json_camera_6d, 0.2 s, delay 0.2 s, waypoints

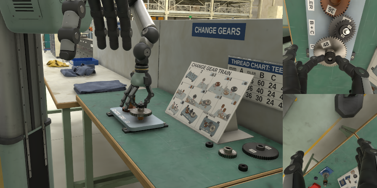R -67 -74 397, -2 97 25, 28 -23 93, 126, tips 0 -75 145, 23 74 147, 0 74 147, -23 74 147. L -2 45 1218, -2 97 25, 91 -8 40, 22, tips 0 21 144, 23 -82 143, 0 -18 145, -23 -78 145. Base. Camera 450, 2 -97 -25
{"right": {"position": [-0.067, -0.074, 0.397], "rotation": [-0.959, -0.089, 0.269, 0.282, -0.235, 0.930], "gripper": 0.126, "thumb": [0.000, -0.075, 0.145], "index": [0.023, 0.074, 0.147], "middle": [0.000, 0.074, 0.147], "ring": [-0.023, 0.074, 0.147]}, "left": {"position": [-0.002, 0.045, 1.218], "rotation": [-0.407, -0.238, 0.882, 0.913, -0.084, 0.399], "gripper": 0.022, "thumb": [0.000, 0.021, 0.144], "index": [0.023, -0.082, 0.143], "middle": [0.000, -0.018, 0.145], "ring": [-0.023, -0.078, 0.145]}, "base": [0.000, 0.000, 0.000]}

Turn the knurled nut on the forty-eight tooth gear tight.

{"right": {"position": [-0.067, -0.074, 0.396], "rotation": [-0.959, -0.088, 0.269, 0.282, -0.235, 0.930], "gripper": 0.126, "thumb": [0.000, -0.075, 0.145], "index": [0.023, 0.074, 0.147], "middle": [0.000, 0.074, 0.147], "ring": [-0.023, 0.074, 0.147]}, "left": {"position": [-0.003, 0.045, 1.217], "rotation": [0.512, -0.208, 0.833, 0.858, 0.146, -0.491], "gripper": 0.007, "thumb": [0.000, -0.001, 0.135], "index": [0.023, -0.078, 0.145], "middle": [0.000, 0.013, 0.130], "ring": [-0.023, -0.078, 0.145]}, "base": [0.000, 0.000, 0.000]}
